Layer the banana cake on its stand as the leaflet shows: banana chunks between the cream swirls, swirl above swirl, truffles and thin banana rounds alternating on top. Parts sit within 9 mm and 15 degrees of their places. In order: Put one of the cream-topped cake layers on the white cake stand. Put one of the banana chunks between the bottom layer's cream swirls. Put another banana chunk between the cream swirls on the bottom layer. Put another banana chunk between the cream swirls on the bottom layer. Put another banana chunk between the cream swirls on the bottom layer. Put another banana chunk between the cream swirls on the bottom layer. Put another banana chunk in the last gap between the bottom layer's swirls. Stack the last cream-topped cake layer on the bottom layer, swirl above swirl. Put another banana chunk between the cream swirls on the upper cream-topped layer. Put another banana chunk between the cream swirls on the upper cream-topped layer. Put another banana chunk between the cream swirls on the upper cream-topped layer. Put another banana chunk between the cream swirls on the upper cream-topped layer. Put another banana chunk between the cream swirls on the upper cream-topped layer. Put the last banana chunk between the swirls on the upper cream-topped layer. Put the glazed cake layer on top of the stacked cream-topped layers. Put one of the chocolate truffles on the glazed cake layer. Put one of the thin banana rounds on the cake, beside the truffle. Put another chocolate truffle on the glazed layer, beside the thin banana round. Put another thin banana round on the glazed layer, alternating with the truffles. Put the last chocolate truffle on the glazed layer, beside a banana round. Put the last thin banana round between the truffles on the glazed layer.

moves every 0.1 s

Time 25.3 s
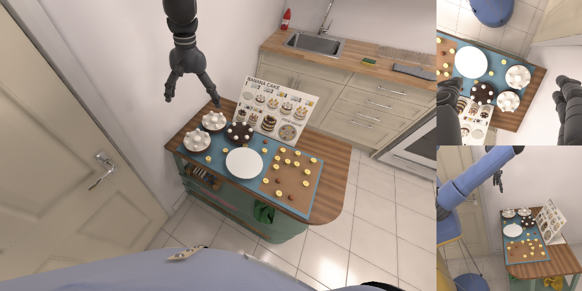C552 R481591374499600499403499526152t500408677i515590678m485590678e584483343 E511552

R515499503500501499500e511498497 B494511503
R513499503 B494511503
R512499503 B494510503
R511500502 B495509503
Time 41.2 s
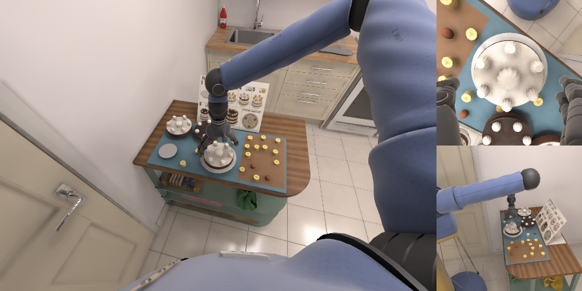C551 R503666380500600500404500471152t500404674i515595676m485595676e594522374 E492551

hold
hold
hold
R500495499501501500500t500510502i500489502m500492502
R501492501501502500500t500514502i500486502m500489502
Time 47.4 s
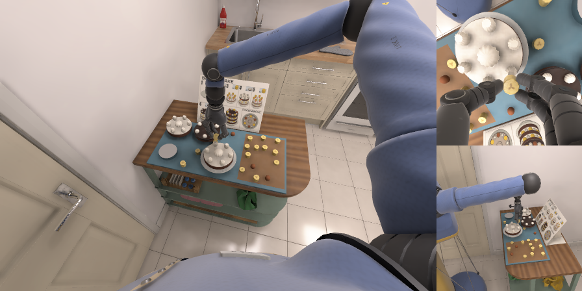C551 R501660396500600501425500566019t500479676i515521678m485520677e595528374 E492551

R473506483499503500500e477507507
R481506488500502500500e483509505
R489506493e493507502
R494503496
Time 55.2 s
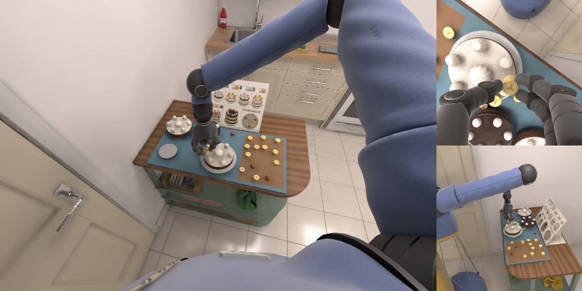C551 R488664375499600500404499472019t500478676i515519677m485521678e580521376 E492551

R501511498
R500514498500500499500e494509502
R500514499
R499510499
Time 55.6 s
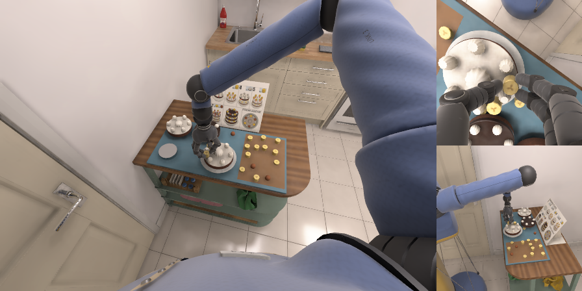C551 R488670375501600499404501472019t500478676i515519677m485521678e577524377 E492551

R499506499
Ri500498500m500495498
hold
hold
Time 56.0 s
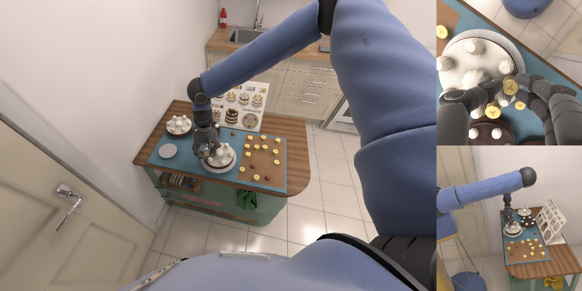C551 R488672375501600500404500472020t500478676i515520678m485521678e577525377 E492551

R499499498t500503499i500499499m500498499
Rt500499500i500500499m500500501
Rt500498500i500502500m500501500
Rt500497500i500503500m500502500
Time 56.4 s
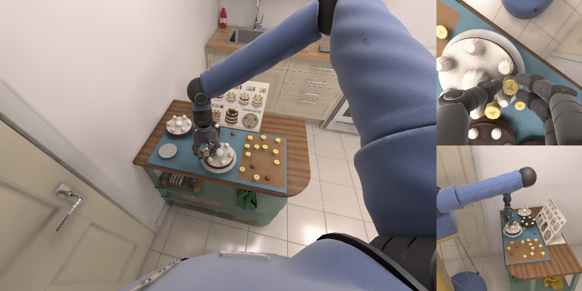C551 R488672375501600500404500472021t500477676i515520677m485522678e577525377 E492551

Ri500502500
hold
R499496499i500501500m500501500
R499491499
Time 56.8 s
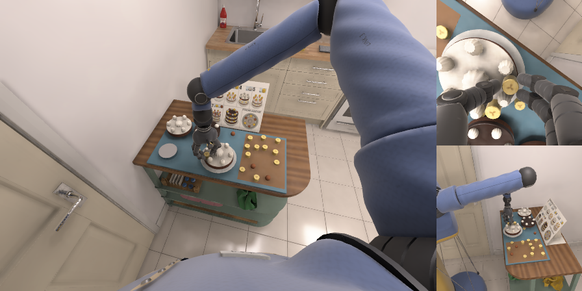C551 R488671375501600500404500472026t500475676i515522677m485524678e577525377 E492551

R499482500501499501500i500501500
R497473502501498501500
R490474511500494500500i500501501e496481497
R480483524500487499500
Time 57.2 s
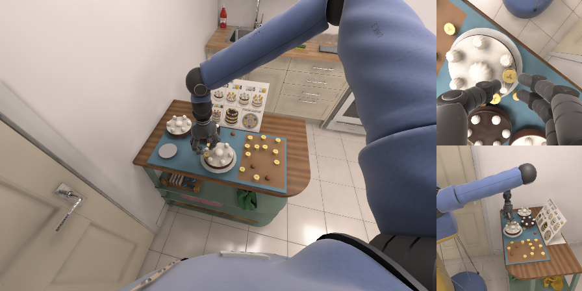C551 R487663376499600501405500469026t500475676i515523677m485524678e578518376 E492551

R474499532500483499500
R474515532500483500500
R480527526500483500500e475518506
R486532518500484500500e475519505
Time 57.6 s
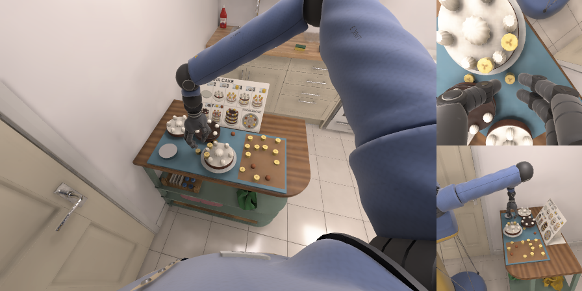C551 R477668391500600499417500444027t500475676i515524678m485524678e566522377 E492551

R491531511501486500500
R495528504501489501500
R498520501501493501500
R499513500
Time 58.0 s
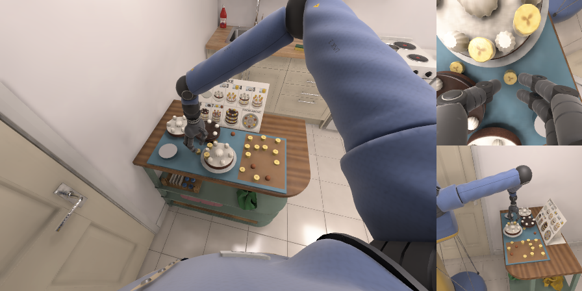C551 R474679394500600499427499431027t500475676i515524678m485524678e560529379 E492551

R499507499501499500500
hold
hold
R499499498
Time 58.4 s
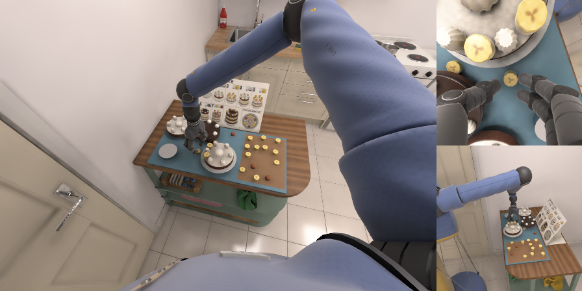C551 R474682394500600500429500430027t500475676i515524678m485524678e559530379 E492551

hold
R499502499t500493500i500506500m500507500
R499507498500499500500
R499512498
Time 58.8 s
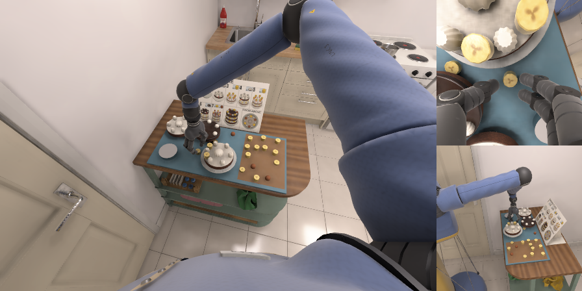C551 R474684394500600500429500430036t500470676i515528678m485529678e559532379 E492551

R499515499m500502500e493510501
R499513499e494510501
R499508499
R500504499
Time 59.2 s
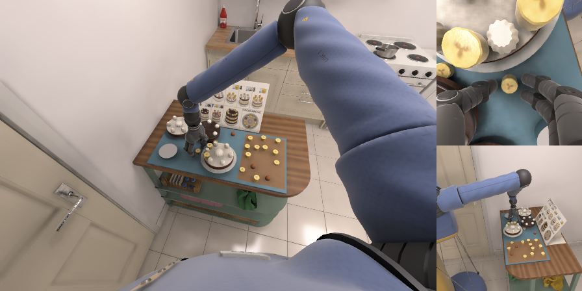C551 R474690394500600500429500430040t500468676i515530679m485531678e557535379 E492551

hold
hold
hold
Rt500508501i500491500m500491500
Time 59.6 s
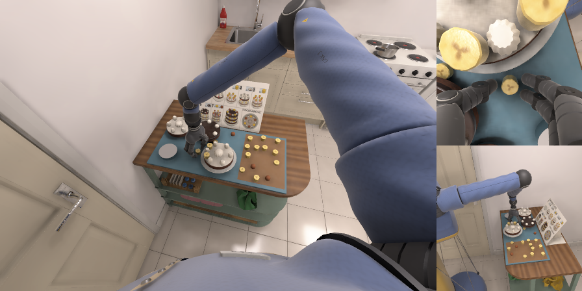C551 R474690394500600500429500430040t500468676i515530679m485531678e557536380 E492551

Rt500511501i500487500m500488500
Rt500512500m500488500
Rt500504499i500496499m500497499
Rt500505497i500496498m500497498
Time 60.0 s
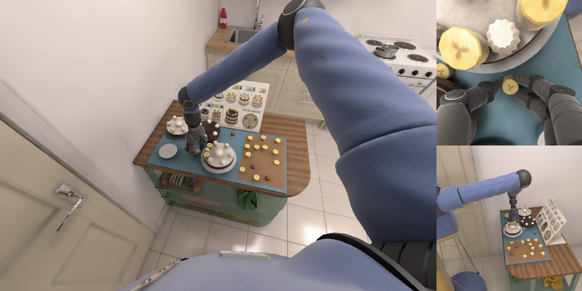C551 R474690394500600500429500430022t500477677i515521679m485521678e557536380 E492551

Rt500508496i500493497m500494497
R499496499t500509497
R499491499m500494498
R499483498500499500500i500493498
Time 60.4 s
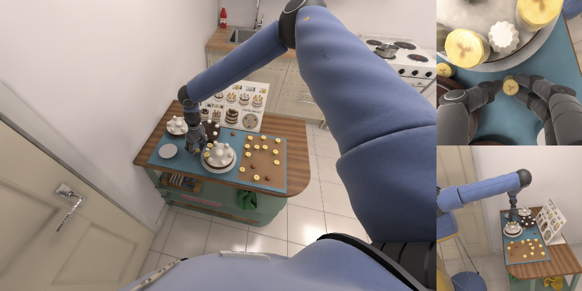C551 R474688394500600500429500429019t500479676i515520678m485520678e558535379 E492551

R500474498500497500500
R502465497500494500500e504473496
R504459494500490499500e507468495
R506455491500488499500e511467494
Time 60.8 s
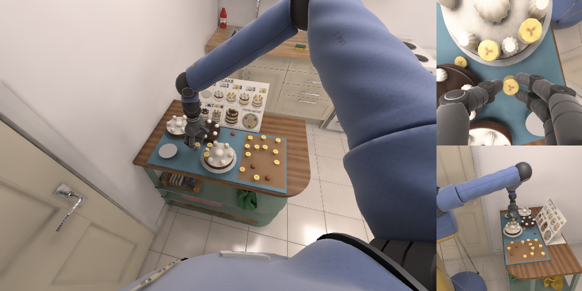C551 R475672392500600501438500422019t500479676i515520678m485520677e561523378 E492551

R510456487499488499500e513464492
R515462480499488500500
R520470473499487500500
R525480469499487499500
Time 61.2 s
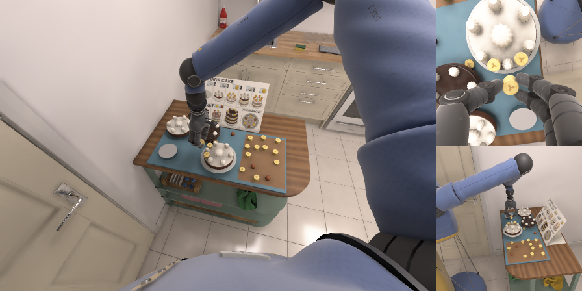C551 R483657383499600501454500411019t500479676i515520678m485520677e570508374 E492551

R527491466499487499500e522487494
R527502466499488500500
R525509468499489500500e528515501
R521512473499491499500e526525504
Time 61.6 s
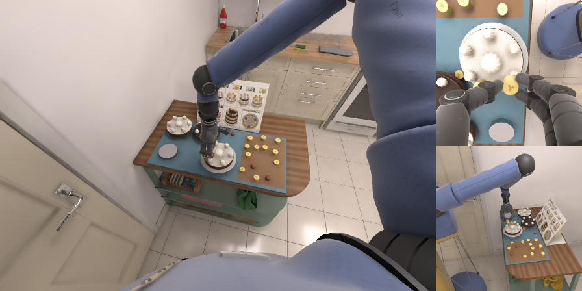C551 R494658371499600500470500405019t500479676i515520678m485520677e581507373 E492551

R516513480500493499500e520525504
R510511486500495499500e515523503
R505508491e514522503
R502504495e510516502
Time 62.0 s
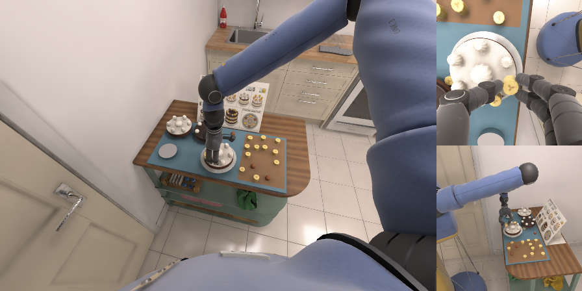C551 R499664364500600500477500403019t500479676i515520678m485520677e587517374 E492551

R500501497e505508501
Re503502500
hold
hold
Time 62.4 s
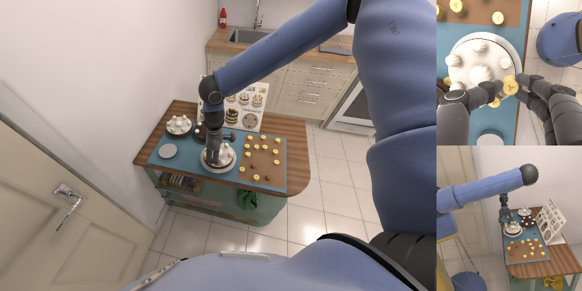C551 R499664364500600500477500403019t500479676i515520678m485520677e588518374 E492551

R499504500500500500500
R500511501
R500515501
R500515500
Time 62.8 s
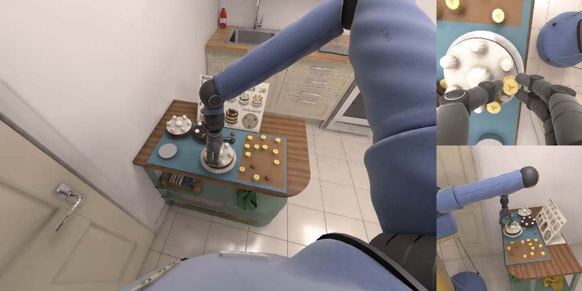C551 R499669365500600500477500403019t500479676i515520678m485520677e588521375 E492551

R499511499
R499505499
R499501498
R499500498
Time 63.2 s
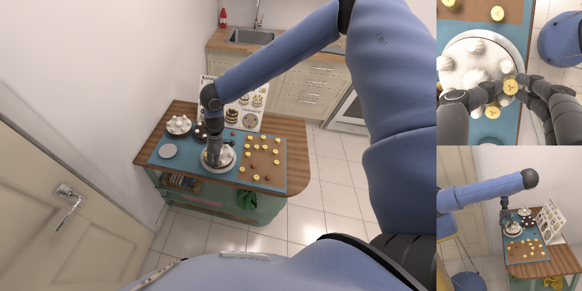C551 R499672365500600500477500403019t500479676i515520678m485520677e587524375 E492551

hold
hold
Rt500505498i500494498m500495499
Rt500502500i500498500m500498500
Rt500499500i500501500m500501500
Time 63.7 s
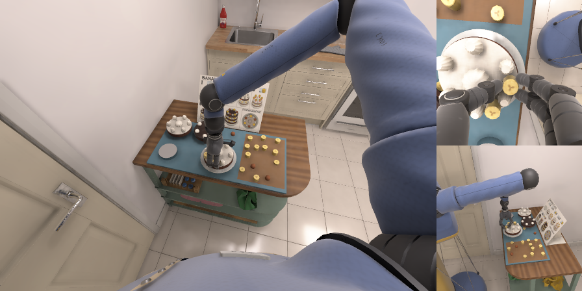C551 R499672365500600500477500403020t500478677i515520678m485521678e587524375 E492551

Rt500498500i500502500m500502500
Rt500498500i500503500m500503500
hold
Ri500501500
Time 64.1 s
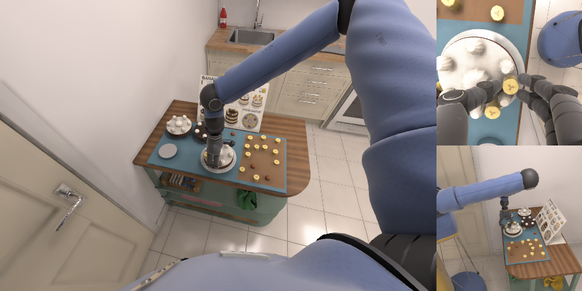C551 R499672365500600500477500403025t500476677i515523679m485524678e587524375 E492551

Ri500501500m500500499
R499498499t500499500m500500499
R499493499m500501500
R501487499m500501501
R507481497e514485495
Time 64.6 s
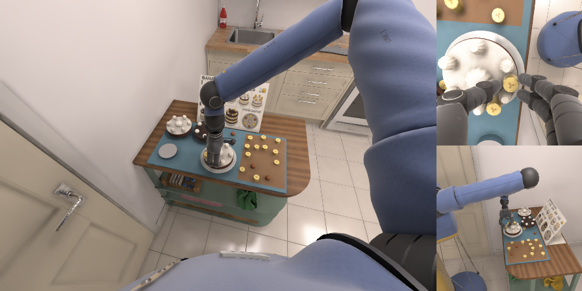C551 R500668365500600500477500403027t500475677i515524679m485524678e588523375 E492551

R516478495e522483492
R531487491500499500500e536491489
R545500488e546501487
R550508487e551506485
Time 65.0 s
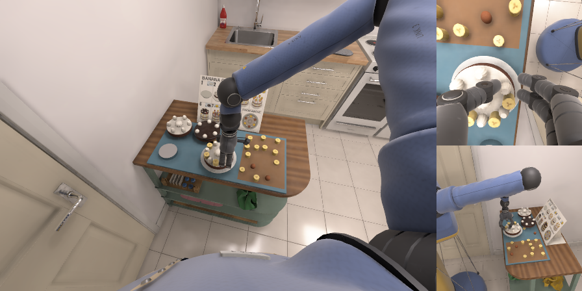C551 R513665362500600500478500403027t500475677i515524679m485524678e602518370 E492551

R550512487500499500500e550509483
R549515486e548512482
R546515487e550516480
R542517488499499499500e556535477
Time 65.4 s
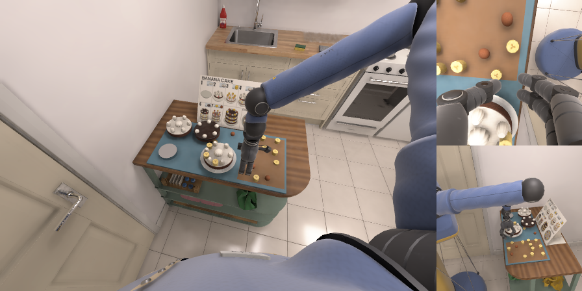C551 R537672356499600500479500402027t500475677i515524679m485524678e623523362 E492551

R539518489e559549473
R531517491e547545475
R522516493e533535480
R512512496501499500500e519522487
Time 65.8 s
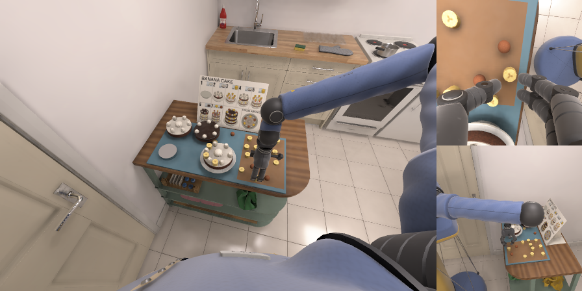C551 R549681353499600499479499402027t500475677i515524679m485524678e643543352 E492551

R504508498e508510494
R500504498e504506497
R499499499
hold
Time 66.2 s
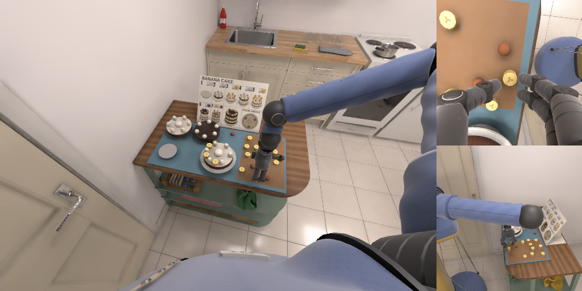C551 R551682353499600500480500402027t500475677i515524679m485524678e645544351 E492551

hold
R500504499500501499500t500496500i500504500m500503500
R500510499t500493500i500507500m500506500
R500514499
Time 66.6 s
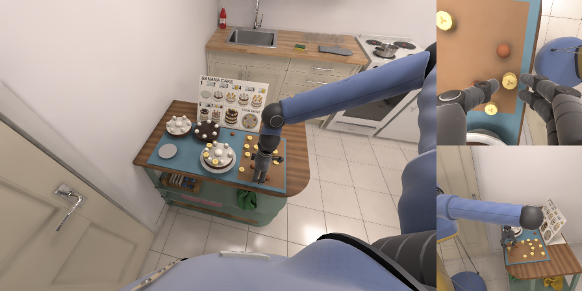C551 R551686353500600500479500402036t500470677i515528679m485528678e644546352 E492551

R500514499
R499511498
R499506498
hold
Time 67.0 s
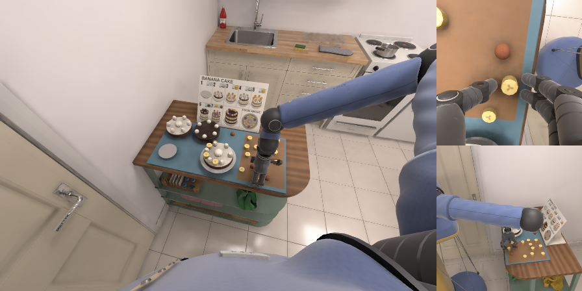C551 R551690353500600500479500402040t500468677i515530679m485530678e643550352 E492551

R499499499
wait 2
Rt500509500i500490500m500491500
Rt500512500i500487500m500488500
Rt500512500i500488500m500488500
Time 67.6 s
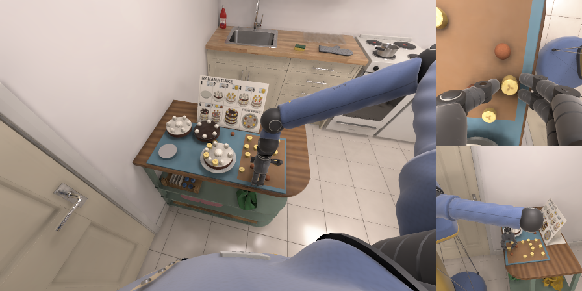C551 R551690353500600500479500402031t500472677i515526679m485526678e644550352 E492551

Rt500503499i500496499m500497499
Rt500505498i500497498m500496498
Rt500507496i500496497m500494497
R499496499t500505498i500498499m500495498
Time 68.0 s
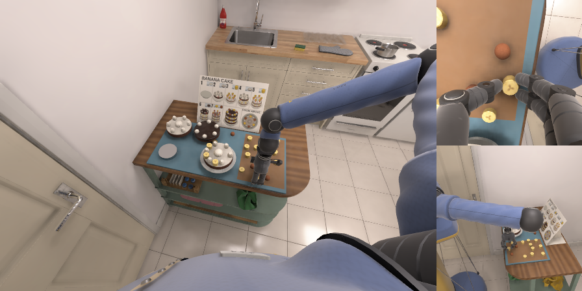C551 R551690353500600500479500402020t500478676i515519678m485521678e644550352 E492551

R499491499t500506498i500497499m500494498
R497484500500497500500
R492477502500492499500
R483473506500485499500e487481509
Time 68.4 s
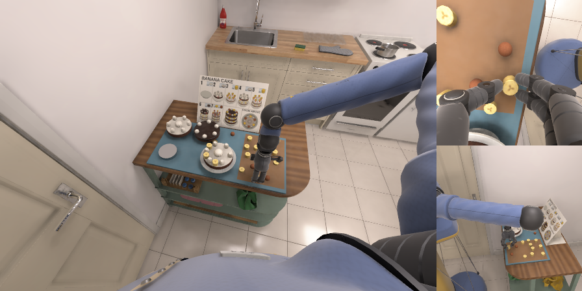C551 R549684353500600500485500401019t500478676i515519678m485521678e643546353 E492551

R475473510500478500500e480478513
R470474512500474500500t500507498i500496499m500493498
R467476513500473500500t500508498i500495499m500492498
R465479514500473500500
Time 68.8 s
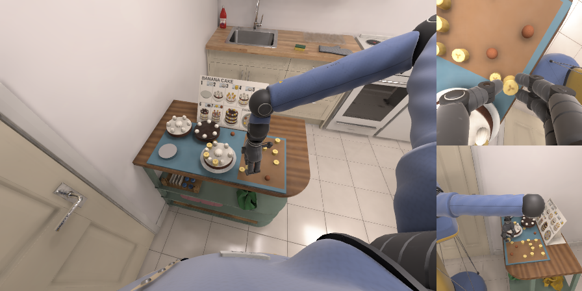C551 R537673359500600500522500403019t500479676i515519678m485521678e632537360 E492551

R464480515500473500500e468485516
R465483514500474500500e467484515
R467485513500475500500
R471488511500479500500
